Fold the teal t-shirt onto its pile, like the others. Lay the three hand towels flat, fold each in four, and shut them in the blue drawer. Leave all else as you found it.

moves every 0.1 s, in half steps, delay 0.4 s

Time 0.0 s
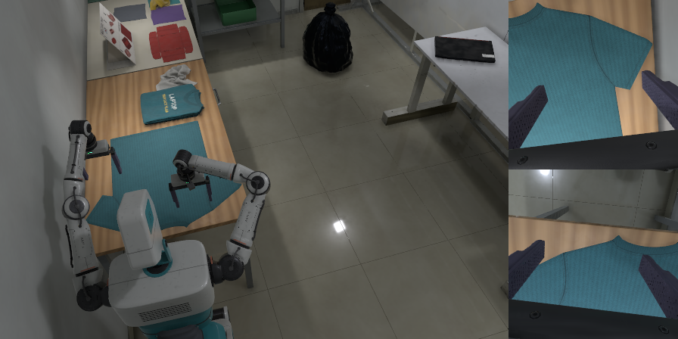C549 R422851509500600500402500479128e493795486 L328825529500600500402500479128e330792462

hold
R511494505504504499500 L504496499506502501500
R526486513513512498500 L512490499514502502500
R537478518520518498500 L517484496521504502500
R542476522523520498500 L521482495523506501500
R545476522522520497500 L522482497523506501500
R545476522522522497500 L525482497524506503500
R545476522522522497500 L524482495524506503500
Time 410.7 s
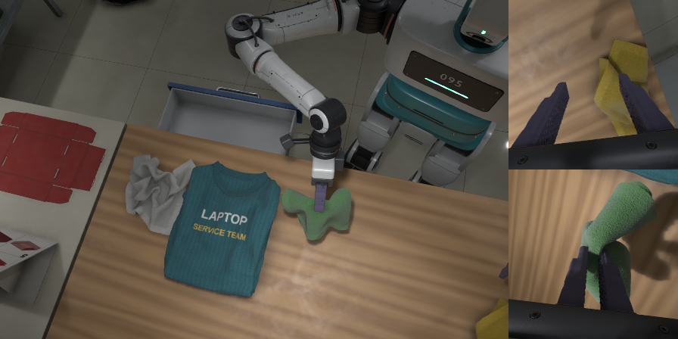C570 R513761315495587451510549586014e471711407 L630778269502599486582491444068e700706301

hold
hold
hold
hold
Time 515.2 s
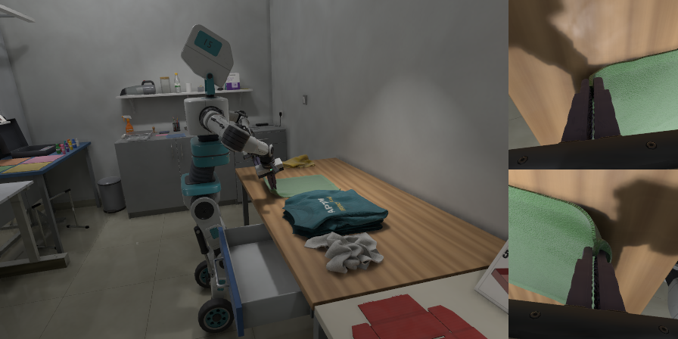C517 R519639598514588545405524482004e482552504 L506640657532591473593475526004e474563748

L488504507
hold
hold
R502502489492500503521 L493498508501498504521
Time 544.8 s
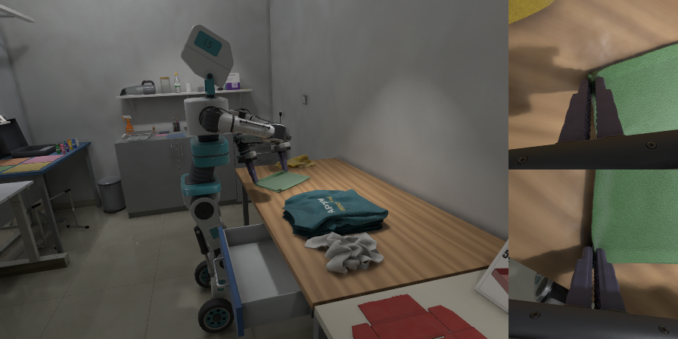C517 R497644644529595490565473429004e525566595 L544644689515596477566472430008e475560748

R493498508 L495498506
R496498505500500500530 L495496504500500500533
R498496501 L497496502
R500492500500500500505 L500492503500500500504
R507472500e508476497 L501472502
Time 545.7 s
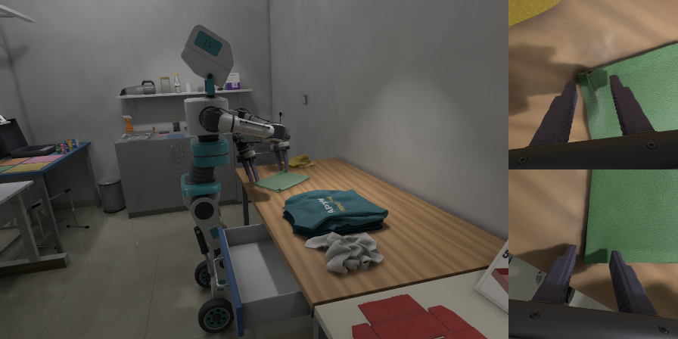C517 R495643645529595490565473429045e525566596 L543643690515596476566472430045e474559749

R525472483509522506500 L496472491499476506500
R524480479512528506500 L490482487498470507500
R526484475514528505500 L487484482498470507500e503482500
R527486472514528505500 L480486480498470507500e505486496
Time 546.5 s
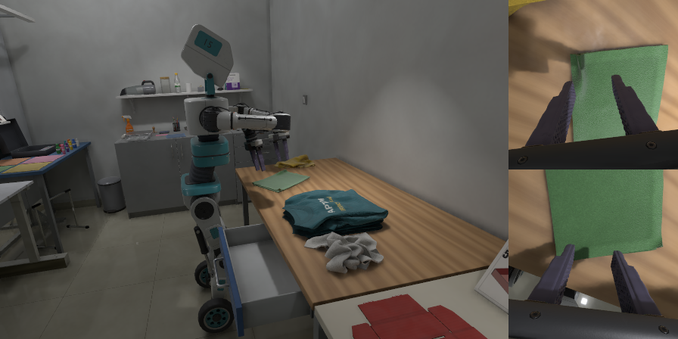C517 R506625639523597494551483415050e530551580 L541625687516596479581475446050e474551751

R524492469512528506500 L466492468499470508500
R524494469515528506500e477512427 L467494467499470508500
R525496471515528506500e474514429 L467496467498470507500
R522496476514528505500 L466498468498470507500
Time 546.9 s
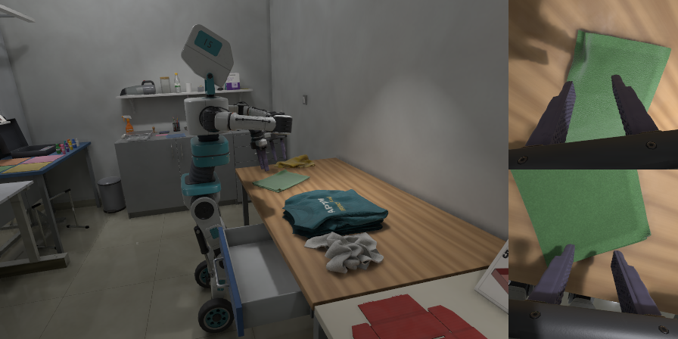C517 R512622632518598500532495405050e530551563 L535622681516597481592478468050e475549750

R520496480512528506500 L468498471499470506500
R518500481509526508500 L470498470498470504500
R517502482507528512503 L473500468497472502503
R514502485505528514500 L471502469496474501500
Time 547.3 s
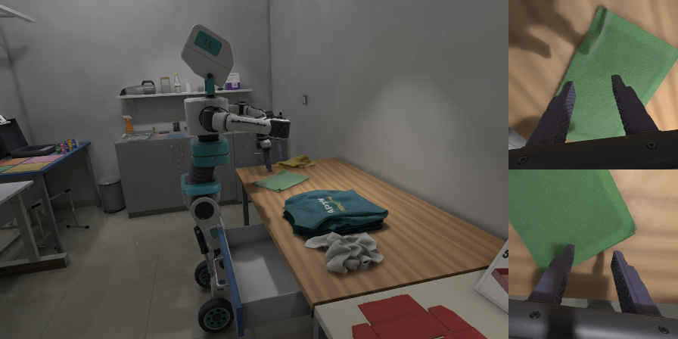C517 R517621626513599508510506401050e525553547 L528621674515597483598483490050e477548748

R514502485504528512500 L471502469496474501500
R514504485504528512500 L471504469496472501500
R514504485505528514504 L470504467496472501500e516504481
R512504486505528514500 L469506466496474501500e517502480
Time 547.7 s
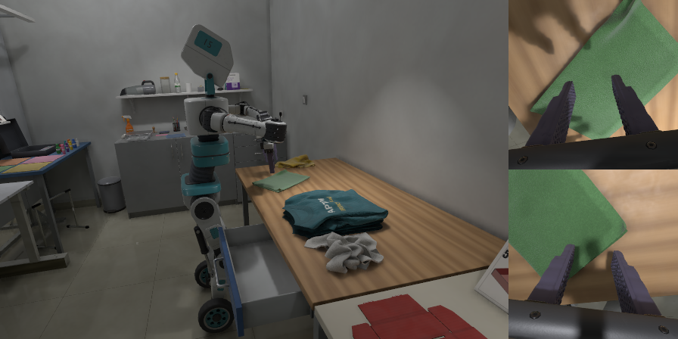C517 R521621621509599513488514402050e520554538 L522621667516598485598486512050e480549746

R512506489504528512500 L469506466497474500503
R510508490504528512500 L469508466497474500500
R512508489505528514500 L469508466496472501500
R510508490505528514503 L468508464496472501500
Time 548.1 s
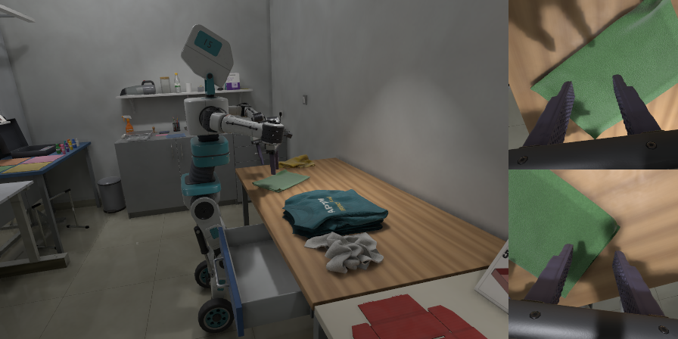C517 R524621618502599515466515407054e517554533 L515621660519597486594487533053e483550742

R510510493504528512504 L468510464496474501500
R508512494504528512500 L466512465496474501500
R508512497506526511500 L469512466496474501503
R503508498503516508500 L480508477498484501500
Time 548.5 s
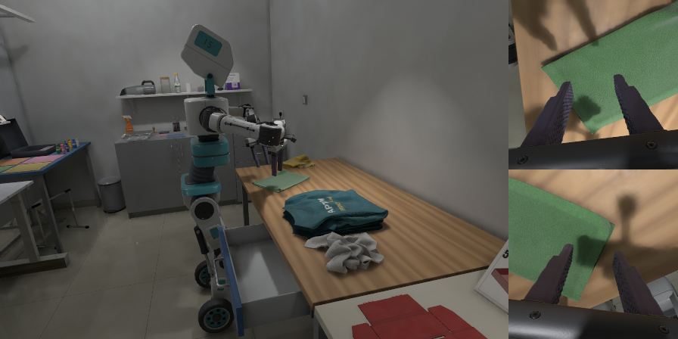C517 R526623616496598519446514417054e514555529 L508623653522597487585488551056e487553736

hold
hold
hold
hold
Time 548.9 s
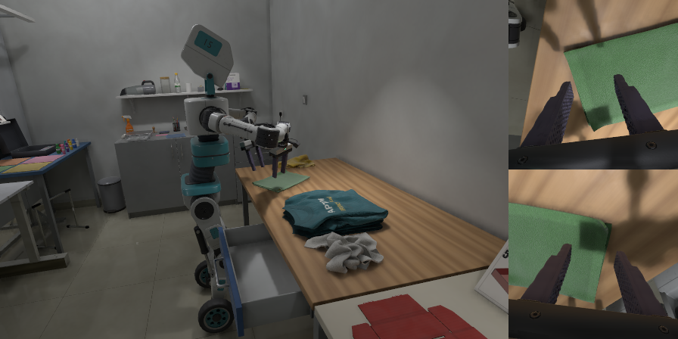C517 R528625614491597524428511431058e512557526 L501625645524597489573490568056e492558727

hold
R496518505498498497500 L497518500501498502497
R494534509496498495497 L496534498504498502500
R494538509496498495500 L496540498505498504500
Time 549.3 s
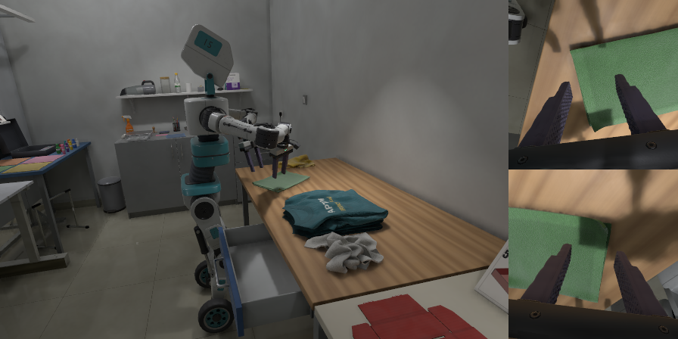C517 R528626614490596524427510433058e512557526 L500626644524597490572490569059e492558726

R496536508496498495500 L497536500505498504500
R495534506495498494500e508508514 L496534501505496504500
R496532505495498494497e508508514 L497532500505496504497
R498530504495498494500e506510511 L497530500505498504500
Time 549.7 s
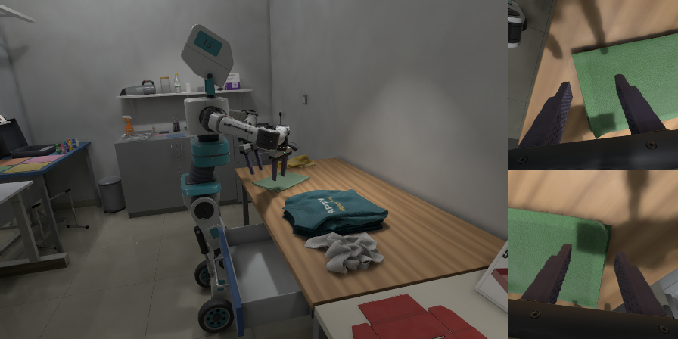C517 R528630615492597523428510432058e513558528 L500630644523597492571489570056e492560725

R498528501496498495500e503510508 L498528501505498504500
R498524501 L498524501502498503500
R500524500 L498524501
R502522499 L500522500
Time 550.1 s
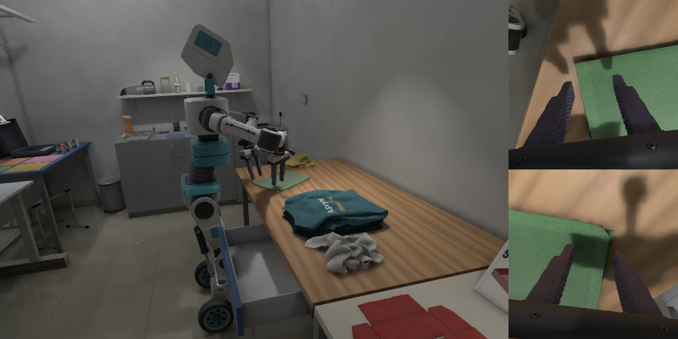C517 R527638617496598519429511430052e514561531 L499638644520598496569489571053e493564721

R500522500 L500520500
R500518500 L500518500
R500514500 L500516500
R500508500
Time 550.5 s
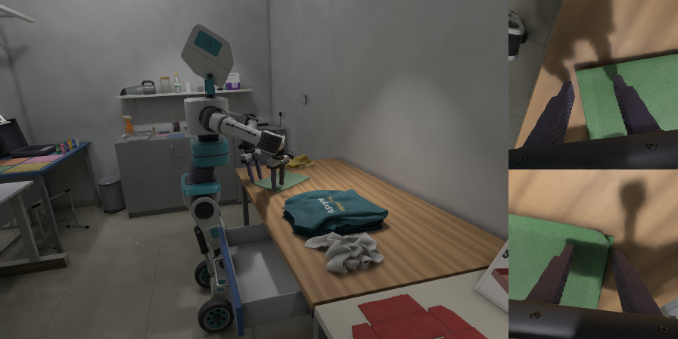C517 R527643617498598518430511429052e515563532 L499644644518598498569489572053e492567720

R500504500 L500502500
hold
hold
R500502500500500500492 L503502500500500500493
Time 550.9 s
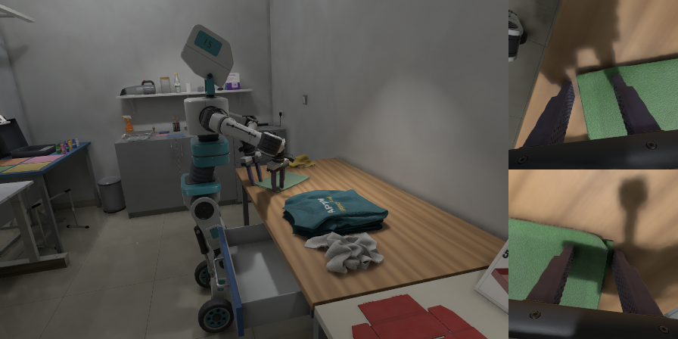C517 R527647617498598518430511429052e514565533 L499647644518598498569489572053e492569719

R501504502500500497490 L504504502502500499488
R502504503 L505504504
R506504505502500499500 L506504505502500499482
R506504505502500499490 L508504507502500499500
R508504507503500498490 L506502505503500498492
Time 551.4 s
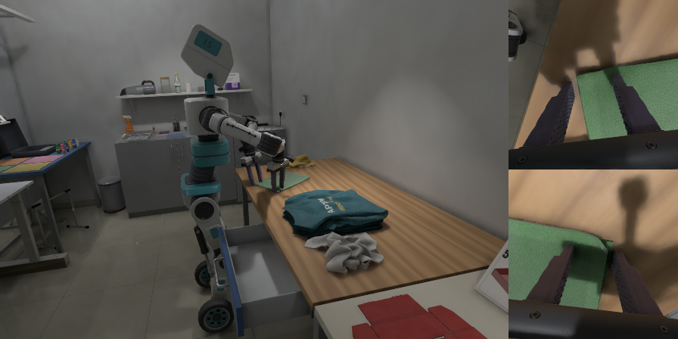C517 R527647617498598518430512429052e514565533 L499647644518598498569489571053e492569719

R504502505502500499496 L508502507
R508502507503500498490 L504502505502500499495
R508504507 L505502506502500499500
R508504507503502498490 L505504506502500499493
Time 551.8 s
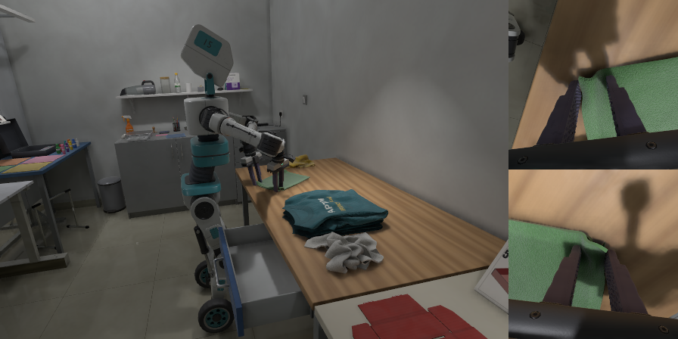C517 R528647618500598519430513429032e514565533 L500647645519598499569487571028e492569719

R504504505502502499492 L505504506503498498500
R505504504502500499490 L505504506503498498494e505492496
R506504505502500499500 L505504506e503492498
R506504505502500499500 L505504506502500499493
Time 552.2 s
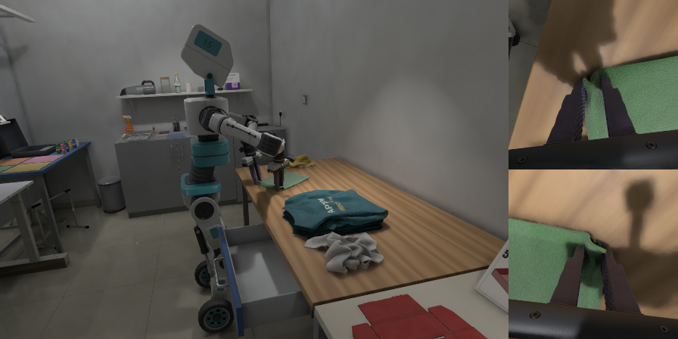C517 R529647619501598520430515430023e514566533 L501647646520598501569485571017e492569719

R505506504502500499492 L506506508502500499493
R506506505502500499492 L505506506502500499495
R504508502500500500495 L505506506503500500495
R503508500499500498495 L505508506503500500500
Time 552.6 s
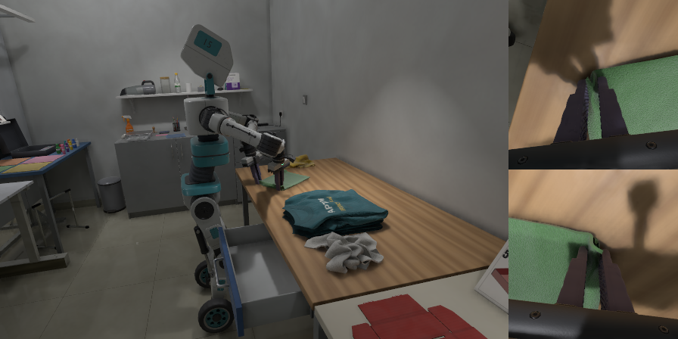C517 R530647620502598522430517430015e514566533 L502647647522597502568483571009e493567719

R503508500499500498495
R502508499
hold
hold
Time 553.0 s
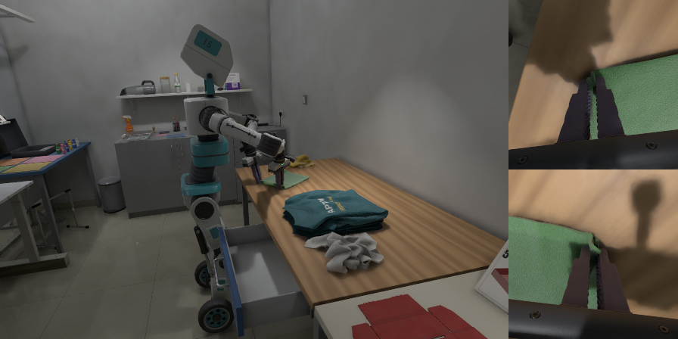C517 R530647621504597524431519431009e514566533 L503647647523597503568482571009e493567719

R504496499 L506494508
R507486502498502504500 L508484511
R509478506 L510476513
R512472509498500501500 L507472512
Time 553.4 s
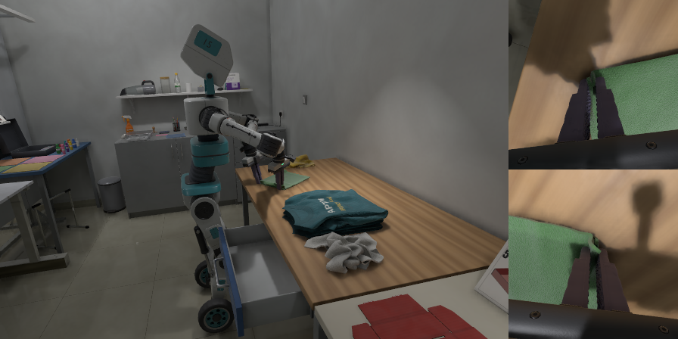C517 R531647621504597523431520430009e514566533 L503647647523597503568482571009e493567719

R513472508 L510472513500498500500
R514472509498500501500 L512472516
R517472512497500502500 L513472518500500503500
R518472514495500504500 L514472519498500504500
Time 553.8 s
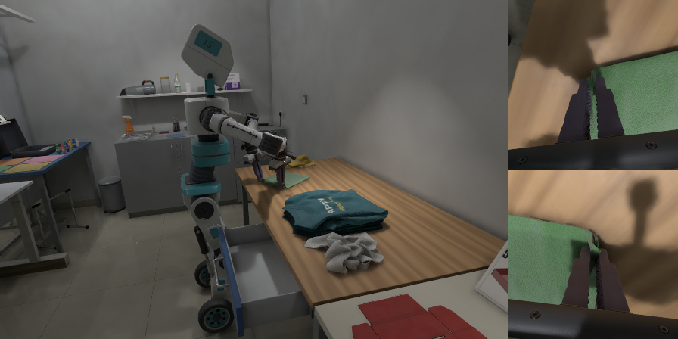C517 R532644622502597523430518431009e515565534 L505643650523597503568482571009e493565721

R522470519 L519472521498500504500
R524472522496500501500 L521472524498500504500
R526474521494500502500e521482531 L521476524498500504500
R527478522495500504500 L522478526498500504500
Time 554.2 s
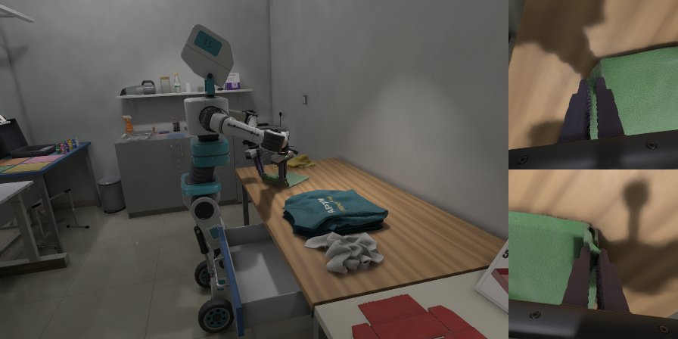C517 R535637625500598521430516430009e518563537 L508637653522598502568483571009e492561725

R528482524497500502500 L523482527498500504500
R528486524497500502500 L525486526495500504500
R528488524496500501500 L526488528495500504500
R529490525494500502500 L525490529498500504500
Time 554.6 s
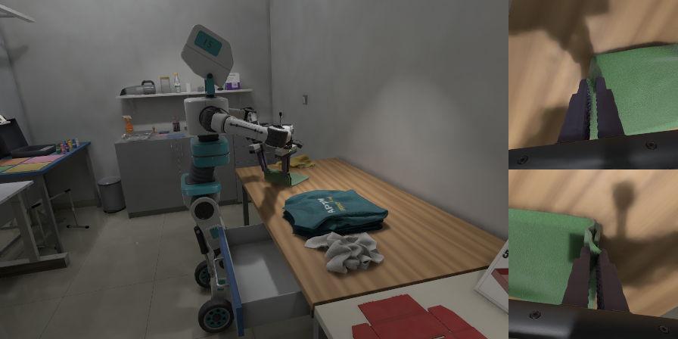C517 R540631630498598519430512430009e522560543 L512631658519598500568486572009e490557731

R529492525 L526492531498500504500
R531494527497500502500 L527496529498500504500
R531500527497500502500 L527502529498500504500e489492516
R531506527496500501500 L529506531498500504500
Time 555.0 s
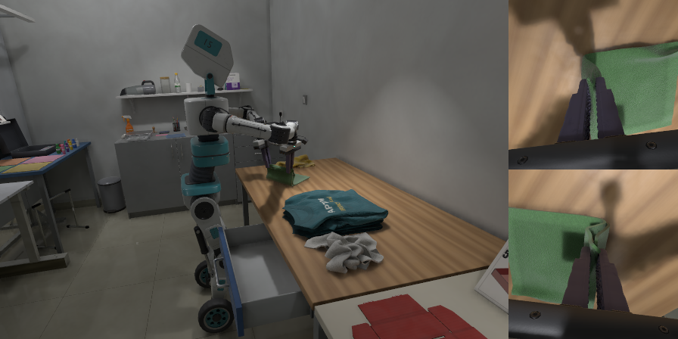C517 R545628636496599516430509429009e526559551 L518628663517598497569490572009e486555737

R531512527496500501500 L530510533495500504500
R532516529496500501500 L529516531495500504500
R531518527497500502500 L526520531498500504500
R528520524497500502500 L525520529498500504500
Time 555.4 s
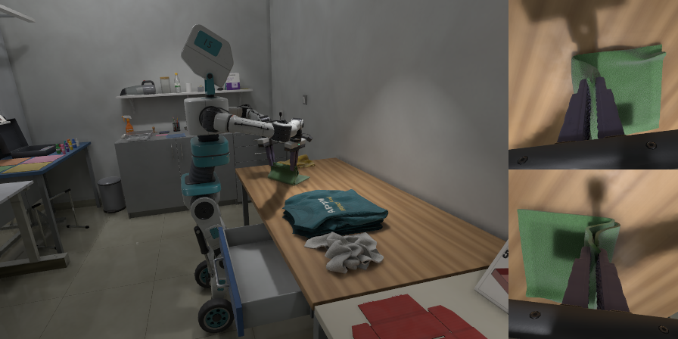C517 R551627642493599514430505429009e528558561 L524627670515599496569493572009e484553740

R526520521496500501500 L523520527498500504500
R523520520496500501500 L521520524
R523522520 L520522523498500501500
R522524519497500500500 L519524521497500502500
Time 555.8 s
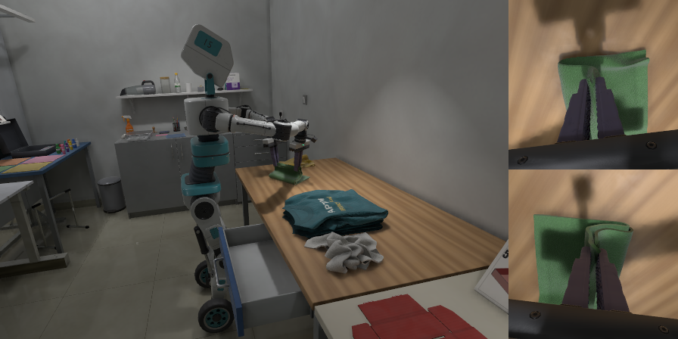C517 R558631649490599512430501429008e529559575 L531631677512599492570497572009e481555744

R519524516497500500500 L517524520
R519522516496500501500 L516524518498500504500
R518522514497500502500 L514524519
R518522514497500502500 L514522519498500504500
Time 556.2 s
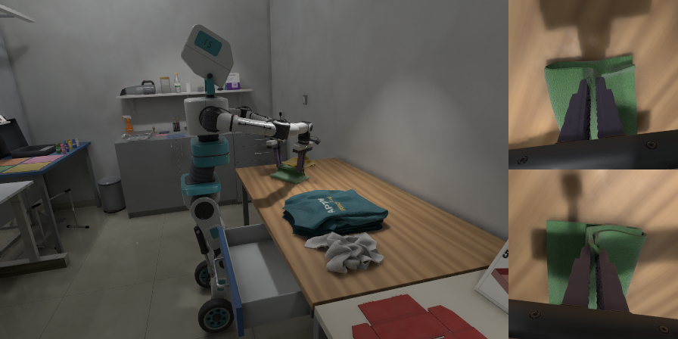C517 R562635653489599510430499429008e529560583 L535635681511599491570499572009e480556744

R518520514496500501500 L512522516498500504500
R513518510496500501500 L510522513497500502500
R508512504 L504516509
hold
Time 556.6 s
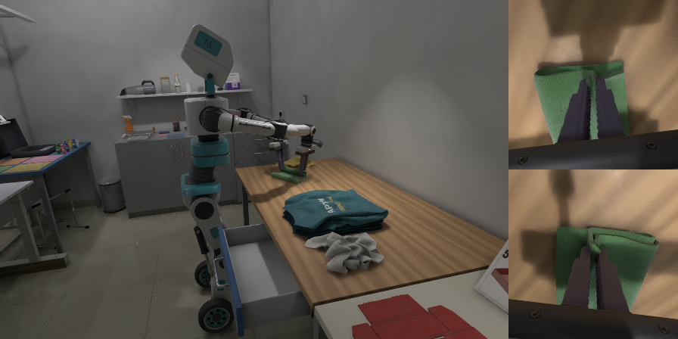C517 R566641657486599508430496429008e526562597 L539640685508599489570502572009e480559744

L500504503501500502500
hold
hold
R504500502500500497510 L499502506503500500510
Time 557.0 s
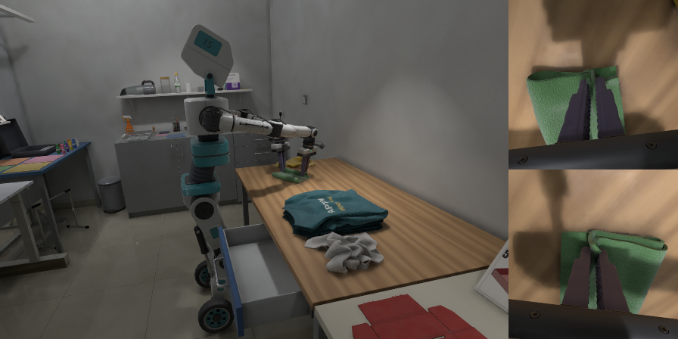C517 R568643659486599506430494429008e523562605 L541642686508599487570504571009e480561743

R505498504502500496526 L499500506503500500527
R507496502502500496500 L502500506503500500500
R507494502502500496540 L502498506504500499540
R504494505502500496529 L501496504504500499535
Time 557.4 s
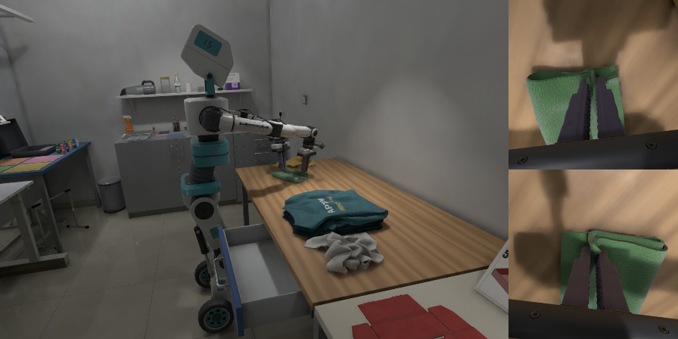C517 R568643659486599506430495429009e523562605 L541642686508599487570504571009e480561743

R502492506504500495522 L501494502503500498528
R502492503 L503494500503500498500
R501490502503500498500 L504492502505500496500e504486499
R500480500505500496500 L501480502
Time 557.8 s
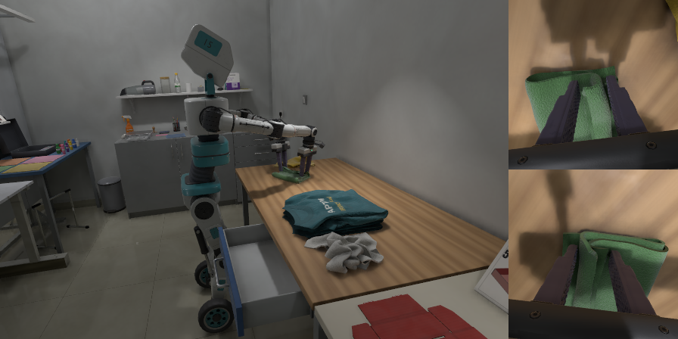C517 R569642660489599508430498429050e524562602 L541642688508599490570502571051e480560743

R499468498505502496500 L499468498503500498500
R498456497503502498500 L498456497503498498500
R495452496503500498500 L495452496503498498500
R494458495503500498500 L495458494502500496500
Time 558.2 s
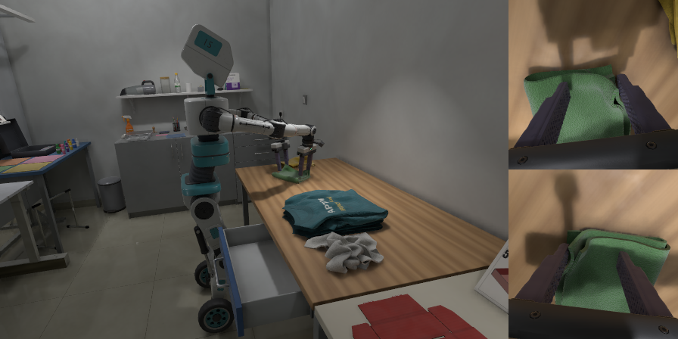C517 R570640660492599510430501428065e525561599 L542640688510599492570498571065e480558743

R492468493503500498497 L492470493505500496500
R490484490505500496497 L490482490505500496500
R486496485505500496500 L486494485505500496496
R479502479505500496500 L479502479506500495500
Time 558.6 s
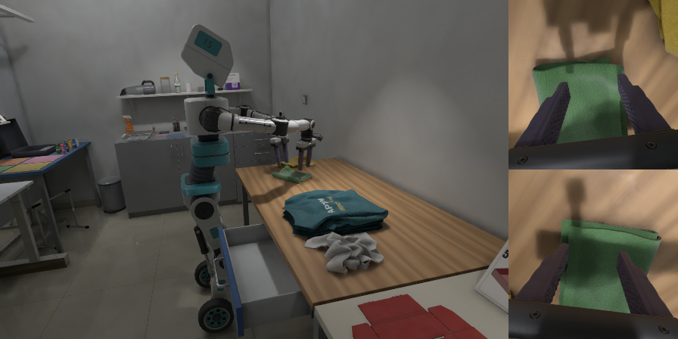C517 R569630660495599513430506429065e528558591 L541631687513599494569495572065e480554744

R474500472506500495495 L474502472505500494493
R467500467506500495500 L466500465505500494500
R461500462506500495497 L461500462506500495490e514496485
R457502457506500495500 L457500457505500496500e517496480
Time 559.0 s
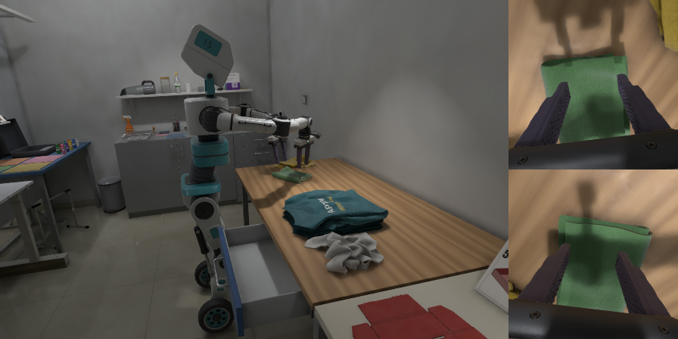C517 R566627657498599516430510430062e530557583 L538627685516599498569490572065e481552744

R457502457505500496500 L460500457505498496500e519496478
R472500473 L474500472e514502482
L491500492502500499500e504504495
Le500498500
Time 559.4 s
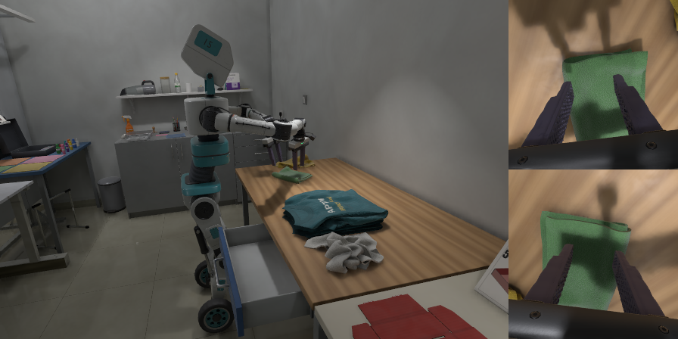C517 R559627649502598521430517430054e529558567 L531627677521598503568484571055e483552742

hold
hold
R502518503500502500500 L507518502500502500500
R505534506502504499500 L515534504500504500500
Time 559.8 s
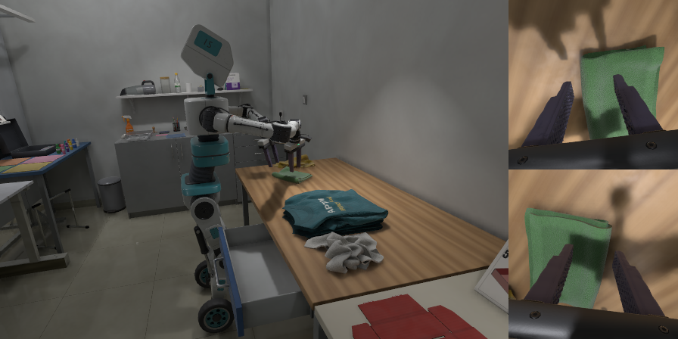C517 R554627644504597523430519431054e527558558 L526627672523597505568481571055e485552739

R506540508502504499500 L515538504500504500500
R505536506502504499500 L512536503499504498500
R504534505 L510532503499504498500
R504530502500504500500 L507530502
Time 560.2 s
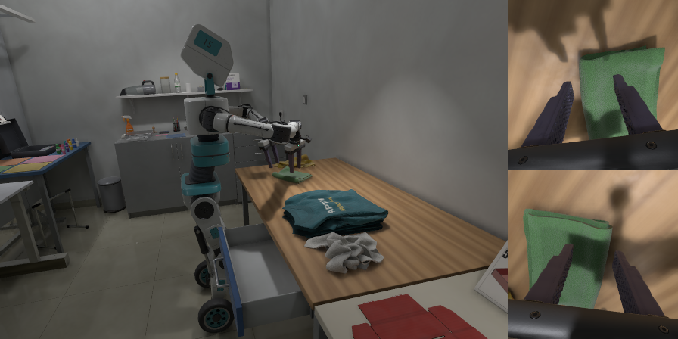C517 R555631645504597523429519432054e527560559 L528631673522597504569481570055e485553739

R501528502 L504528499500502500500
R500526500 L500526500
R500524500 L500522500
R498522501 L500520500
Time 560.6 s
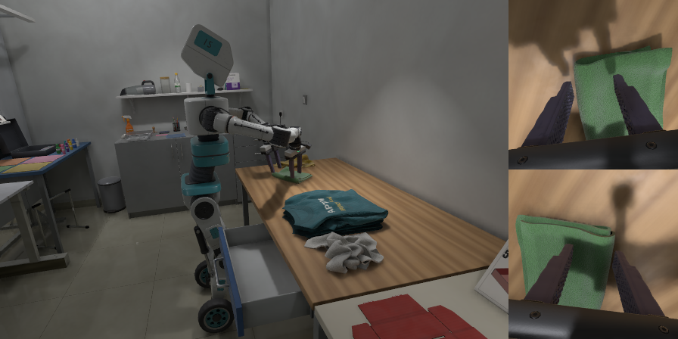C517 R555638646505597523428520433054e527563560 L530638673523597504570481569055e485556738

R500518500 L500520500
R502516499 L500518500
hold
R500504500 L500502500
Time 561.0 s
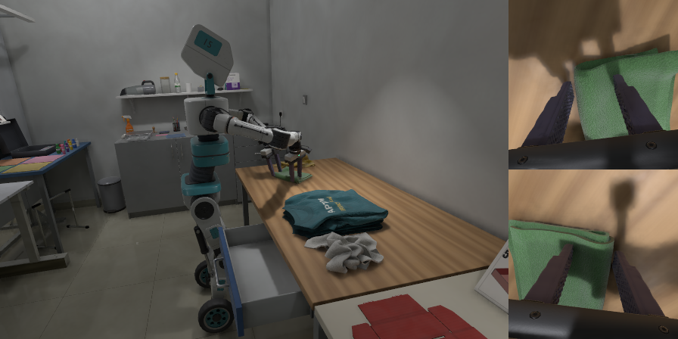C517 R555643646505597523427519434054e526566561 L530643673523597503571481568055e485559738

hold
hold
hold
R500502500502500499495 L501502502500500497494
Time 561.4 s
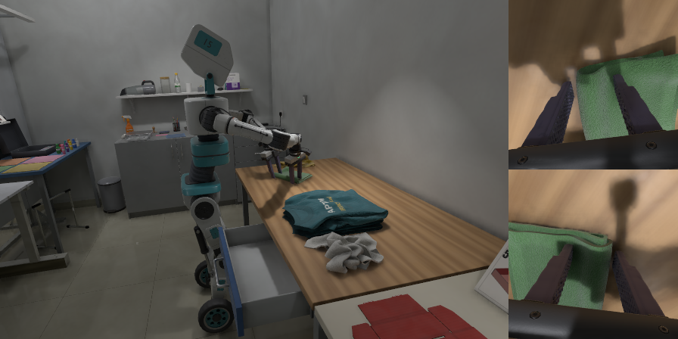C517 R555646646505597523427520434054e526567561 L530646673523597504571481568055e485561737

R501502502502500499489 L504502502502500496489
R502500503502500499500 L504502502502500496500
R505500504503500498484 L505500504502500496483
R505500504505500496500 L505500506505500496500
R502502503505500496491 L504500505505500496493
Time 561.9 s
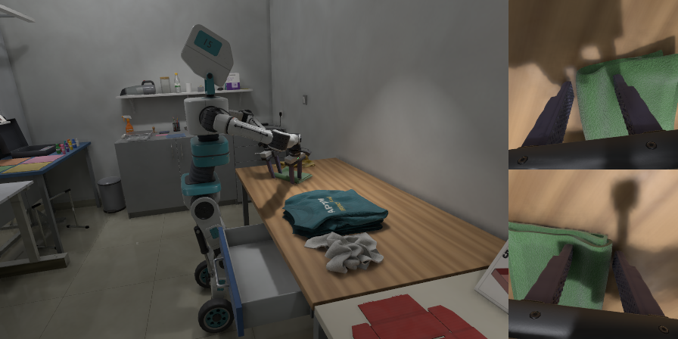C517 R555646646506597524428521434054e526567561 L530646673524597504570480568054e484561737

R504502505504500495500 L504502505504498495500
R504502505505500494497 L504502505505498494495
R506500505505500494500 L506500505506500495500
R505500504507500492492 L505500504508500494493
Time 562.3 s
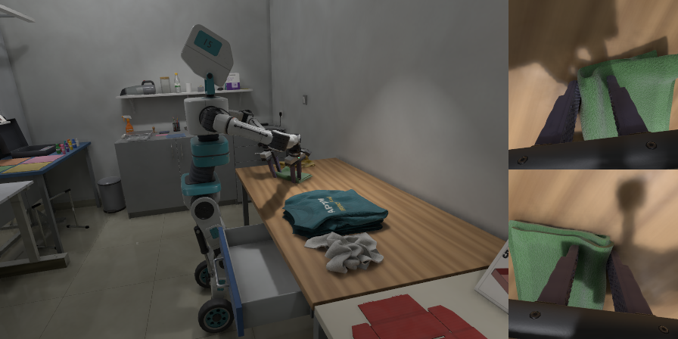C517 R556646647508596527428524435030e525568560 L531646674527596507570476567031e485561737

R506502505508502491500 L506502505508500491500
R506502505508502491494 L504502505508500491493
R505500504505500494500 L504500505506498495500
R505500504503500498492 L504500505503498498492
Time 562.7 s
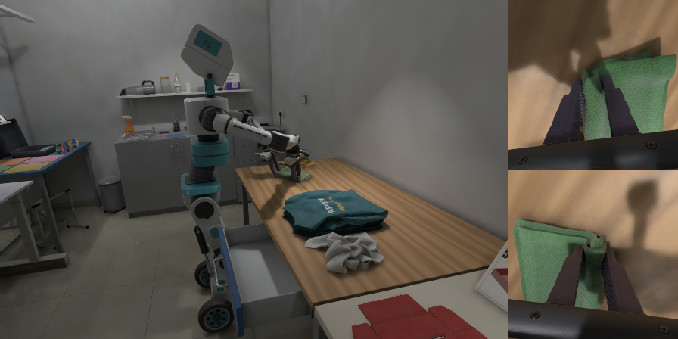C517 R557646648513595530429530436020e525568558 L532646675531594511568470567021e485561736

L505500504
R504502502500500500494 L504500505500500500493
R504502502500500500494 L502500503500500500493
R504502502500500500494 L502502503500500500494
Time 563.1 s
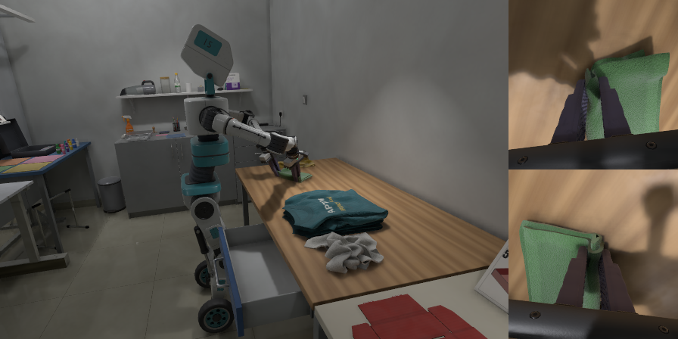C517 R558645649518592535431537438012e524569555 L533645676536592516566463566014e487562734

R503504500500500500495 L502502503500500500494
R503504500499500498495 L501502502500500500494
hold
hold
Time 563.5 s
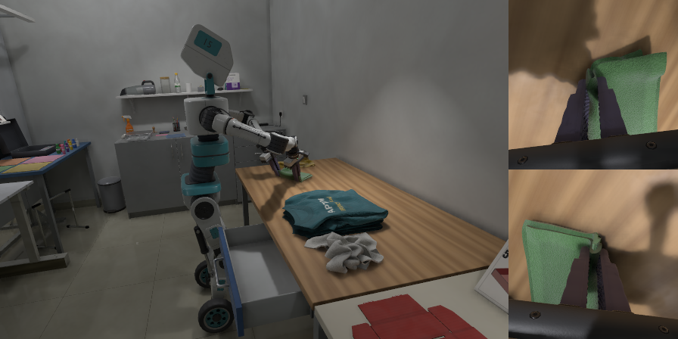C517 R559645650518592536431537438010e524569555 L533645676537592516566463565012e486562734

hold
hold
hold
R505488504498500501500e506486505 L506486505e504484502
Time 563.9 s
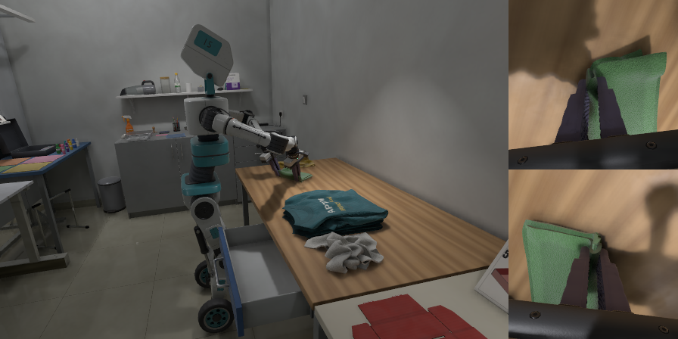C517 R559645650518592536431538438011e524570555 L533645677537592516566463565012e486562734

R510472507 L512470509501500502500
R513462510 L511462512
R511456512 L510456510
R511452512 L512452509
R513448510 L513450510
R514444512498500501500 L514444512500500503500
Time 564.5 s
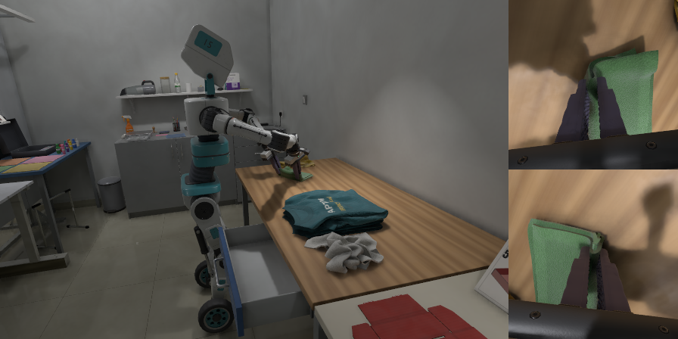C517 R560641651518592535431537438010e525567556 L535641678536592516566463565012e487559735

R512440513 L512438513
R512432513497500502500 L512432513498500501500e494460512
R514428512 L513430510498500501500e494458512
R513428510498500501500e504480509 L510430510498500504500e494460509
